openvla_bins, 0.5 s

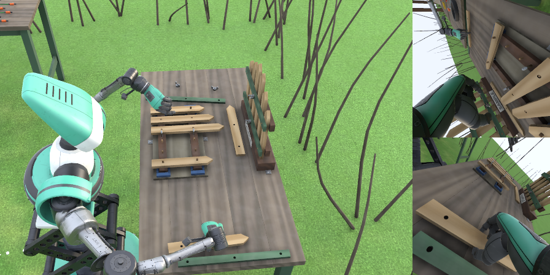R 4 396 1561, -2 71 71, -16 -70 70, 23, tips 15 20 124, 15 72 125, 7 44 70, -10 40 62, -21 40 56. L -159 -138 1843, 72 15 68, -33 -78 53, 33, tips 15 -14 124, 15 -80 125, 6 -43 74, -10 -40 66, -21 -39 60. Base. Camera 1405, 2 -71 -70

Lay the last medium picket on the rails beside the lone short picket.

122 63 104 127 128 129 22 128 128 128 128 128 128 128 128 125 128 129 125 127 128 126 128 128 128 128 128 128 88 128 128 128 128 128 128 128 128 128 128 128 128 128 128 128 128 128 128
